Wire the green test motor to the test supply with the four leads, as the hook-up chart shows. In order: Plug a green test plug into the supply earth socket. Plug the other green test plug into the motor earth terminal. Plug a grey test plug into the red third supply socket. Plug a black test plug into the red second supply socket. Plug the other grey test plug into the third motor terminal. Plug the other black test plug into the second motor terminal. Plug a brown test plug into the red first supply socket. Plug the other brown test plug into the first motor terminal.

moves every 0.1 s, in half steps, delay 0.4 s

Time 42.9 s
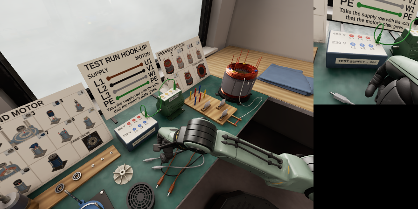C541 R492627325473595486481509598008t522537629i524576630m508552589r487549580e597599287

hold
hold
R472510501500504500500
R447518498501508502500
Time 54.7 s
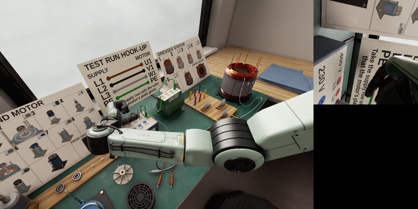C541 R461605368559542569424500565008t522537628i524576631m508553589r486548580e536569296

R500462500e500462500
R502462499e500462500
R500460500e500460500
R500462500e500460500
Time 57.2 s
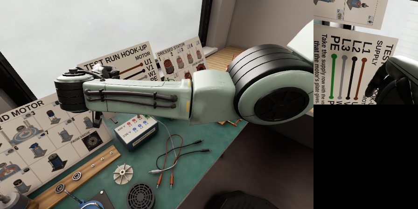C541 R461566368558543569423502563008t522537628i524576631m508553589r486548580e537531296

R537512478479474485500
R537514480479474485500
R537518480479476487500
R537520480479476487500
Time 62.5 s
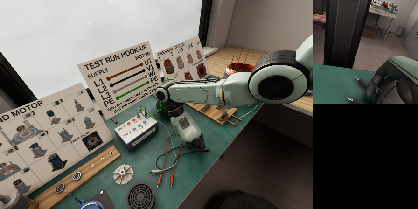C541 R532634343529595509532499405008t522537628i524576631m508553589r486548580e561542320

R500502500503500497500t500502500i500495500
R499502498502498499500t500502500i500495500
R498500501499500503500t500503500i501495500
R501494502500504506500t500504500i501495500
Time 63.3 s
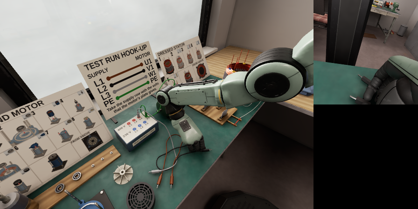C541 R532637344529595510532500405000t522542629i525566632m508553589r486548580e560541321

R507480527515522520500t501506497i501493497m500500496r500500496
R509476542515522522500m500500496r500500497
R509476559515522522500m500500496r500500497
R509478570517524521500m500500496r500501497
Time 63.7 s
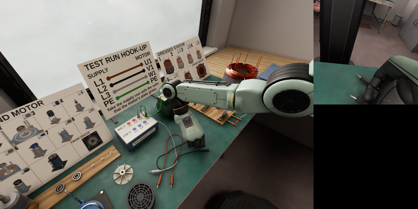C541 R532633346521597514523510403000t522542629i525566631m508553586r486549577e570548316

R512482575517524521500
R513484579517522521500m500500497r500501497
R513486579517522521500m500500497r500501497
R510490567515520520500
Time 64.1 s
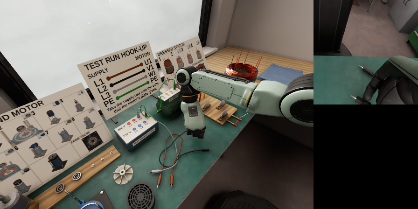C541 R534628357508597523502523403000t523542629i525566631m508553581r486549573e581553312

R506494536m500501498r500501498
R501498508503502503500
hold
R499502498502500499500
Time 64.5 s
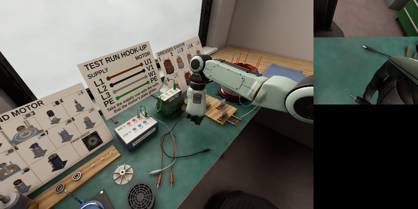C541 R536625375498594534481533408000t523542629i525566631m508553577r486550569e587554314

R500500500
hold
R490494498503504503500
R465482493509512511500
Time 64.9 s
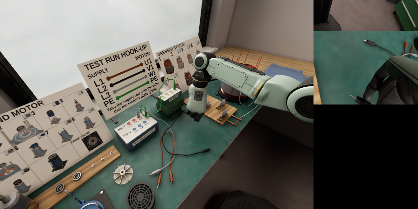C541 R536624378496593537477535409000t523542629i525566631m508554576r486551568e589554315

R443472489513520521500
R437472485515522522500
R436476485516522524500
R436480485516522524500
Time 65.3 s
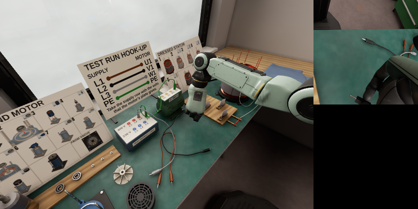C541 R534623377495592539474537411000t523542629i525566631m508554576r486551568e589555314

R435480484516522524500
R434482482516520524500
R434484482516520524500
R434486482517522525500
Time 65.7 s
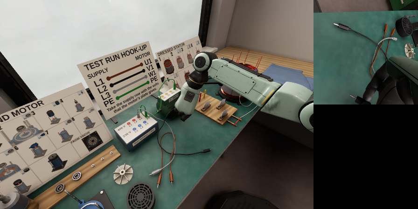C541 R520617375488585551453540422000t523542629i525566631m508554576r486551568e591557307

R434486482517522525500
R433488484516522524500
R431490485516522524500
R431492485518520523500
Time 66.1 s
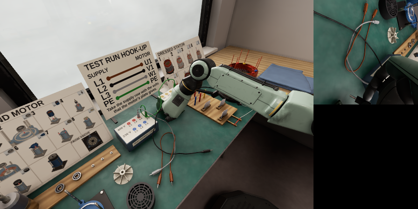C541 R505613372484576563434539436000t523542629i525566631m508554576r486551568e593559300

R434492486518520523500
R436492487516520524500
R437492489515518522500
R443494493515516520500
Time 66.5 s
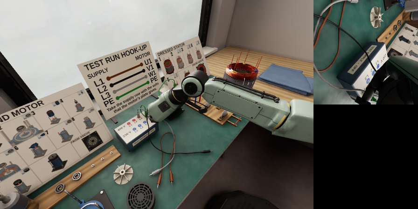C541 R491610369484566573419534452000t523542629i525566631m508554576r486551568e593559295

R448498495512514519500
R452498498511514517500
R460500503511514515500
R464500506510512513500
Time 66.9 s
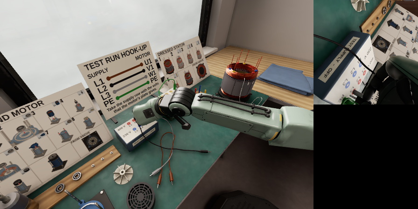C541 R475607367487553584407523471000t523542629i525566631m508554576r486551568e588558294

R466502507510512513500
R475504513510514513500
R482504514510512513500
R485502515511512515500
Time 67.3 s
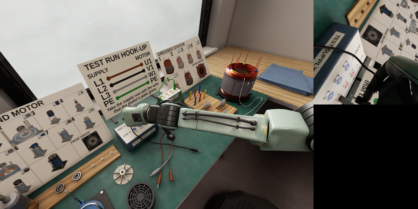C541 R466607367491544589402513484000t523542629i525566631m508554576r486551568e580556295

R489502511509510511500
hold
hold
hold
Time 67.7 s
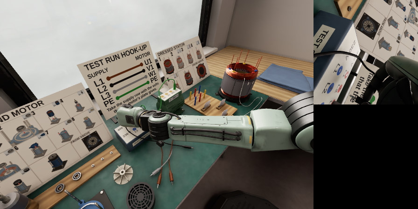C541 R461607370496537593400504494000t523542629i525566631m508554576r486551568e572553296

hold
hold
hold
R500498500e504510498
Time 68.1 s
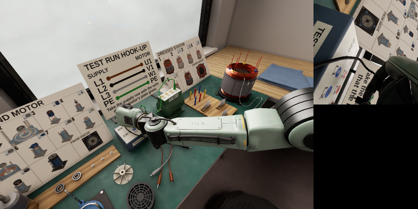C541 R459607371498534594400500497000t523542629i525566631m508554576r486551568e568552297

Re508518499
Re508524499
Re510528498
Re510534498
Re510538498
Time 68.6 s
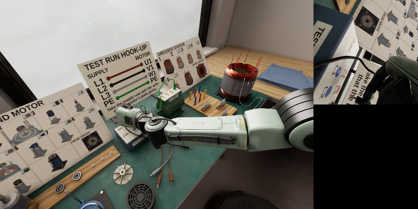C541 R460607371498534594400501497000t523542629i525566631m508554576r486551568e568552297

R500498500e510542498
Re510544498
Re507544497
Re506542498
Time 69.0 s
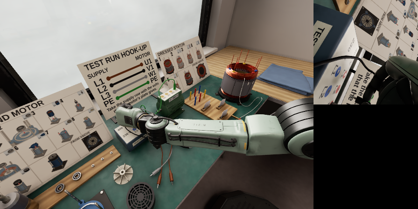C541 R460607371498534594400500497000t523542629i525566631m508554576r486551568e570559296

Re504542498
Re504542498
R500500500e502538499
Re500534500
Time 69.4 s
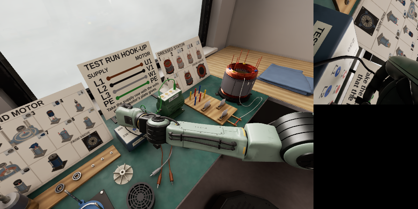C541 R460607371498534594400501497000t523542629i525566631m508554576r486551568e573568295

Re500528500
Re500524500
R500500500e500518500
R500502500e498512501
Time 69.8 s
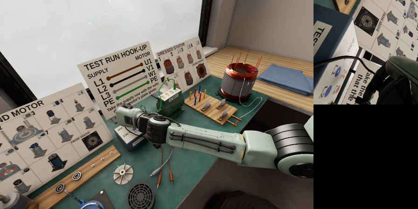C541 R460607371498534594400501497000t523542629i525566631m508554576r486551568e574578295

hold
hold
R499516498510500498500
R498532494520500496500
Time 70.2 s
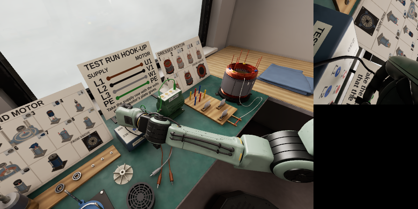C541 R460607371498534594400501497000t523542629i525566631m508554576r486551568e574583295

R497530493516500498500
R498520496
R500518500
R500516500
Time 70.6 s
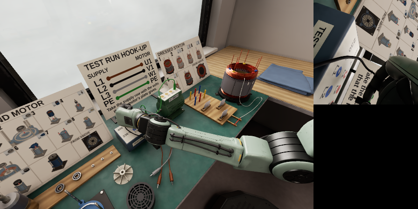C541 R460607371498533594400501497000t523542629i525566631m508554576r486551568e573584295

hold
R500504500
hold
hold
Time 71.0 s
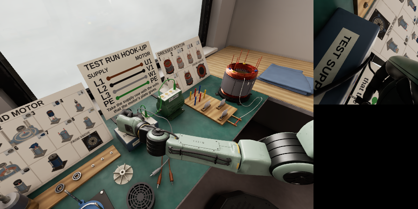C541 R459613370498524597400502498000t523542629i525566631m508554576r486551568e573583294

hold
hold
hold
hold
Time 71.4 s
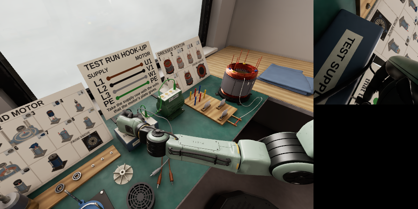C541 R459614370498524597400502498000t522542629i525566631m508554576r486551568e572583294

R501512502499506498500t501509496i502491495m500500501
R501520502499514498500t502516492i503485491m500500502r500500502
R500524500500522500500t503522487i504479485r500500501
R500522500500532500500t504523487m499500500
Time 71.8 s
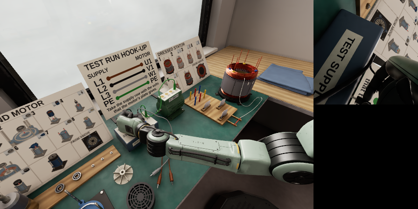C541 R459614370498524597400502498000t522542629i525566631m508554576r486551568e572583294

R501524502499536498500i505478485m500500499r500501499
R499526503497536499500
R501524502497532499500m500500499
R501520502499526498500
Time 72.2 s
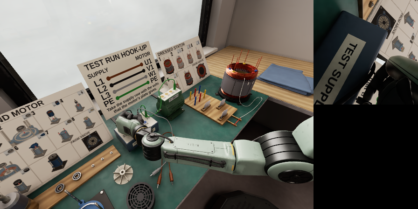C541 R459616370507524597400502507000t520543628i525566631m508554577r486551569e567581294

R501520502499524498500t506523487
R501514502497516497500t506518490i504483488m500500502r500499501
R501508502497506497500t505507496i501496495r500498506
R501506502t504496500i499508499m500499507r500496509
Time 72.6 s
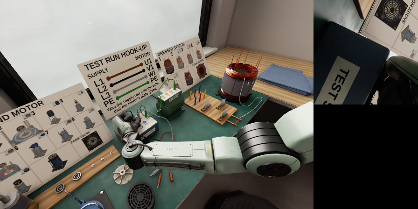C541 R460617370532524592405502532000t519543629i525566632m508554576r486552568e551572295

R501504502t504494500i499510499m500499511r500497508
R499498503495502504500t503493501i499511501r500499506
R498490501489502509500i499508500m500500506
R502480499483500511500t500499500
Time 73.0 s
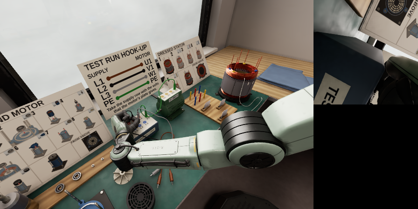C541 R460618370542524588410502543000t518543629i525565631m508554577r486551569e541564296

R504468500479500513500m500500502
R504466500479500513500
R503482501i500499501
R501496502i500498501
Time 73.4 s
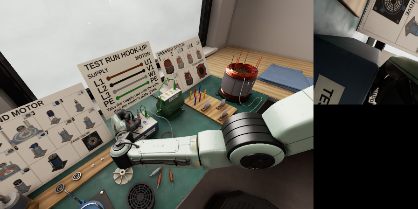C541 R460618370542530586410502543009t523536629i524577630m508552588r486548579e543566296

Ri500497500m500500499
hold
hold
Ri500499500
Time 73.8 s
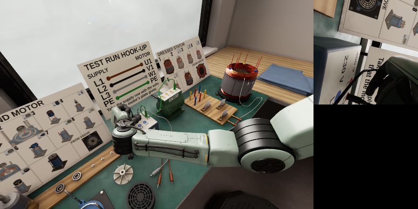C541 R460612370538544581410500543010t523537629i523579630m508552590r486548579e550571296

R500498496495502504500
R498494486484504513500
R502490473475508519500
R513488464472510520500
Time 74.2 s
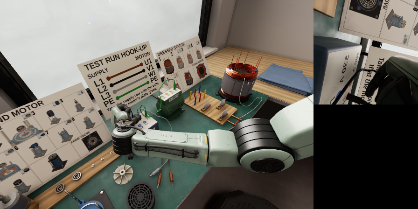C541 R460612370539544581410500543009t523537629i523576630m508552589r486548579e550571296

R523488456470508521500
R532494452471508523500
R540496451471510523500
R545500451472510520500
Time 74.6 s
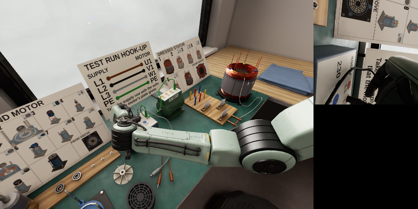C541 R460612367537555575411497546008t523537629i523576631m508552589r486548579e552572296

R545504451472510520500
R546508453470510521500
R546510455470510521500
R546514455470510521500
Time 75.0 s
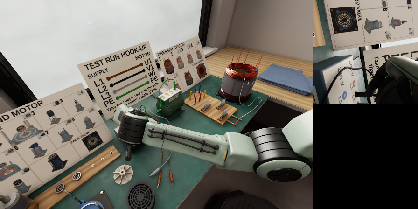C541 R466611357530574560414493551008t523537629i523576631m508552589r486548579e561578294

R546516455469510519500
R547520457469510519500
R545524458470510521500
R545528458470510521500
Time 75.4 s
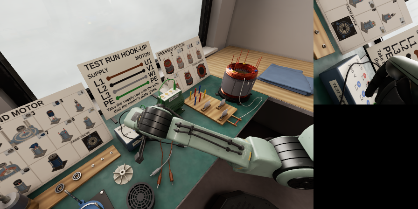C541 R476613344518591537420492559008t523537629i523576631m508552589r486548579e574584291

R543532458470510521500
R539536462471510523500
R534538467472510522500
R527536471472508520500
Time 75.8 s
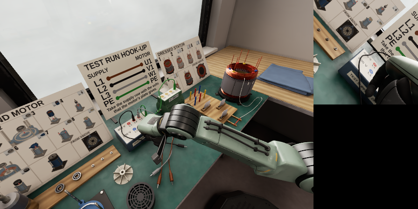C541 R486617333504599514426494566008t523537629i523576631m508552589r486548579e589588289

R519528479473508520500
R511514489485504511500
R503504497
R500502500500500500500
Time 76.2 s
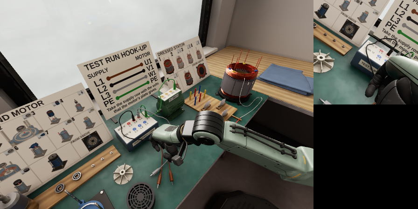C541 R494625323487599492432497573008t523537629i523576631m508552589r486548579e606590285

hold
hold
R479510485498500494500
R456522473495500489500
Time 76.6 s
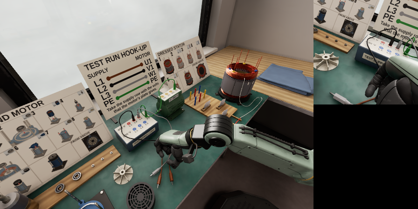C541 R496628320478596480434500575008t523537629i523576631m508552589r486548579e612590283

R457524474494500485500
R470522480494500485500
R485520489496500491500
R493518494496500495500i500498500
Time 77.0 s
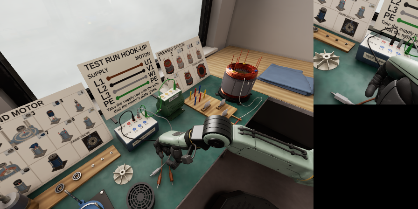C541 R496629319478596480434501575008t523537629i523576631m508552589r486548579e610590284

R497512499t500504500i501495500
R498506501
R500504500499500503500i501495500
Ri500495500
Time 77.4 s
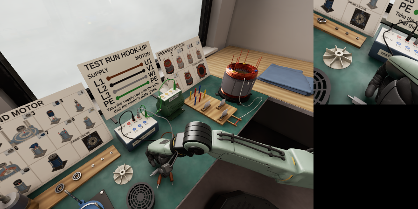C541 R488635314489596476435511575008t523537629i523576631m508552589r486548579e600590287

Rt499502500i500495500
R500502500502500499500t499503500i500495500
R500502500t500504500i501495500
R500500500501500497500t500500499i500499499
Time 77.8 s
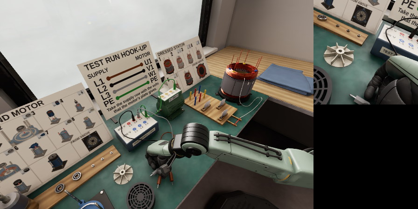C541 R487637313489596475435513575003t523540629i524571631m508552589r486548579e599590287

R500494500504498498500t501503498i501497497m500500498r500500498
R498486501507496497500t501505497i501495496m500500496r500500496
R496474506515494494500
R490466513520490492500t501507497i501494497m500500496r500500496
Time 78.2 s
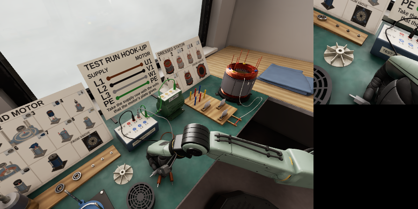C541 R487637313489596475435512575000t522542629i525566632m508552589r486548579e600590287

R479460524522486491500m500500496r500500497
R472454537524486490500m500500496r500500497
R461450553524488490500m500500496r500501497
R454452562524488490500
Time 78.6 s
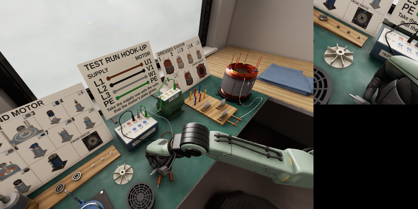C541 R487635314492597479434510574000t522542629i525566631m508552586r486548577e598590287

R450456568524486490500m500500496r500501497
R449462571524486490500
R448464573524488490500m500501497r500501497
R452468567523490493500
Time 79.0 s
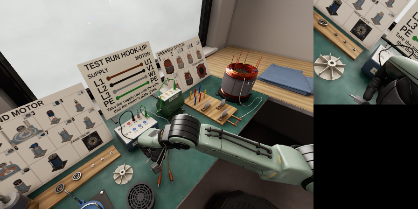C541 R483625321500600496427502569000t522542629i525566631m508553582r486548573e588588289

R471482540516492496500
R492494512r500502499
R500498500
hold
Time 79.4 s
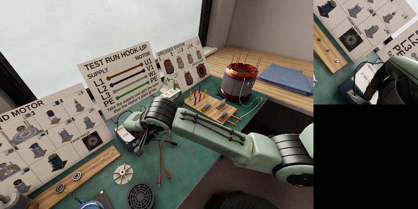C541 R470615340508598517420496560000t522542629i525566631m508553577r486550569e572583294

hold
R519478525513494495500
R537454548526486489500
R547450556528484489500
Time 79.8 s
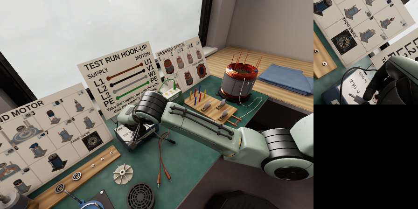C541 R467613345510597524418494557000t522542629i525566631m508554576r486552567e568581296

R550458559528486489500
R549462562530486488500
R550468564531484487500
R552472563530484488500
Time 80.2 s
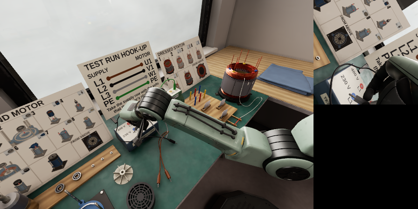C541 R470607351511593534415492551000t522542629i525566631m508554576r486552567e570582296

R555476564530486488500
R553476567530486490500
R553480567530484488500
R552486567530484488500
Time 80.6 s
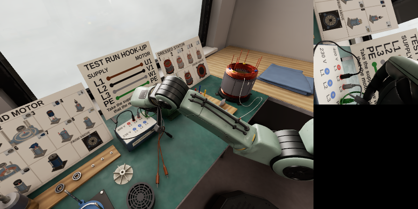C541 R482598366514582555408489538000t522542629i525566631m508554576r486552567e577585297

R551488570530486490500
R550494568530486488500
R545498566530484488500
R534502557530484490500
